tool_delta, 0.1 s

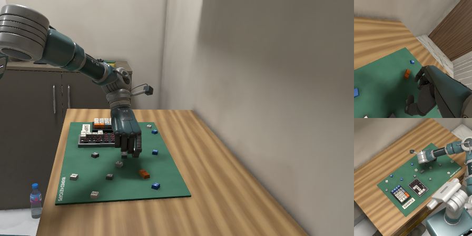R -103 413 860, -1 100 2, 48 2 -88, 22, tips 17 21 106, 17 73 108, 6 43 74, -10 40 66, -22 39 60. Base. Camera 463, 3 32 95, 100 -9 0

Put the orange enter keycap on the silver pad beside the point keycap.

R514544506498501494501t500500500i500500500m500500499r500500500l500500500 B500500500
